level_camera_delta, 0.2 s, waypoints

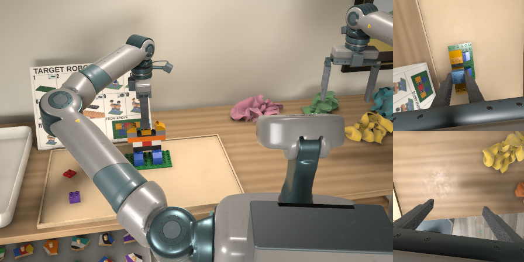R 482 599 1204, 0 100 0, 100 0 -5, 128. L -166 700 1212, 0 100 0, 16 0 -99, 30. Base. Camera 859, 0 52 86, 100 -1 0

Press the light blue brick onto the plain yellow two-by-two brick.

R500500500500500500500 L503502499500500500470 B500500500
